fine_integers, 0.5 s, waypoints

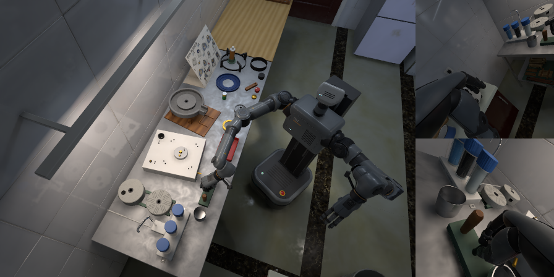R 761 -123 890, 1 0 -100, 88 -48 0, 5, tips 17 37 123, 25 59 125, 6 60 125, -13 54 121. L 462 393 1160, 0 0 -100, -100 0 0, 96, tips 17 13 122, 29 -106 123, 6 -107 125, -18 -107 121. Base. Camera 1099 286 2293, -33 -41 -85, -78 63 0
76150,-12271,89026,27040,15958,94,532,1696,3731,12319,2454,5859,12457,560,5966,12457,-1319,5408,12130,46176,39328,115950,22214,-22212,4,9600,1688,1271,12194,2906,-10601,12348,560,-10693,12458,-1799,-10701,12100,0,0,0

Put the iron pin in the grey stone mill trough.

75519,-13047,94026,27057,15972,25,0,1790,4601,12032,2457,5282,12245,560,5472,12256,-1328,5305,12134,46181,39395,115976,22223,-22219,2,9600,1688,1271,12194,2906,-10601,12348,560,-10693,12458,-1799,-10701,12100,25,0,8
